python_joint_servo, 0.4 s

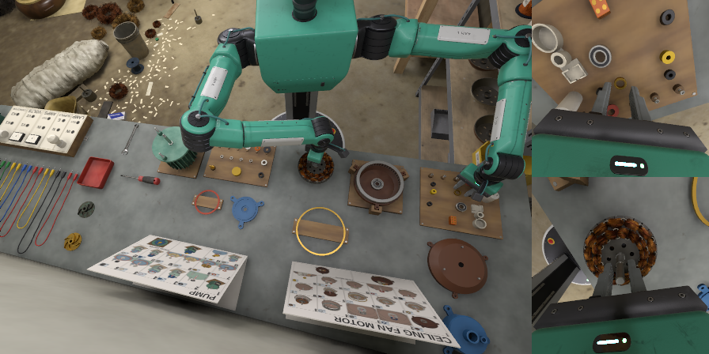R joints 102 11 -106 115 -85 72 32, 416 44 881, 0 0 -100, 93 -36 0, 25. L joints 103 77 -118 92 -88 74 -32, 529 571 825, 0 0 -100, -72 -69 0, 31. Torso joints 563. Base. Camera 864 -38 1810, -38 -11 -92, -2 99 -12
right.servo_j([1.778, 0.199, -1.854, 1.999, -1.485, 1.265, 0.557])
right.gripper.move(0.025)
left.servo_j([1.795, 1.349, -2.065, 1.612, -1.533, 1.289, -0.561])
left.gripper.move(0.031)
torso.move(0.563)
base.move(0.000, 0.000, 0.000)

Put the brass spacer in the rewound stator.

right.servo_j([1.778, 0.198, -1.854, 1.998, -1.483, 1.266, 0.556])
right.gripper.move(0.000)
